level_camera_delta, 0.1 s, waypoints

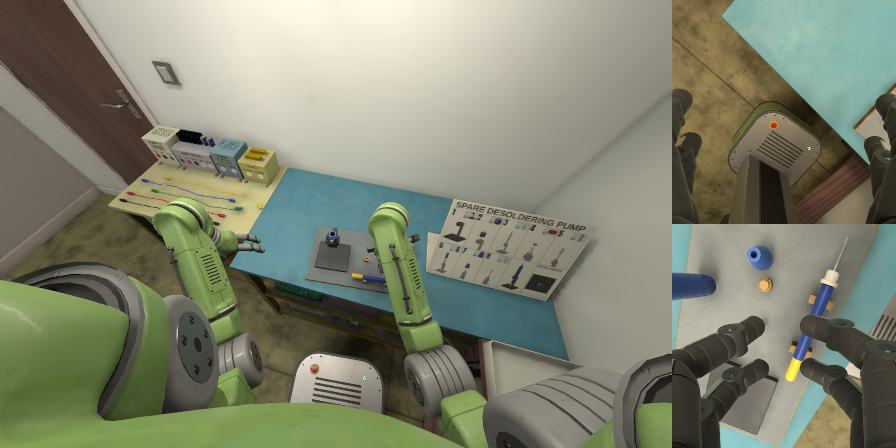R 154 651 328, 14 98 15, 18 13 -97, 24, tips 18 -21 146, 18 19 146, -18 20 146, -18 -20 146. L -305 621 316, 5 98 17, 87 -13 47, 126, tips 18 74 147, 18 -74 147, -18 -74 147, -18 74 147. Base. Camera 807, 0 82 58, 100 0 0

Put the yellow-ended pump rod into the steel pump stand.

R547543476493521513503t500499500i500502500m500502500r500498500 L500500500500500500500 B500500500
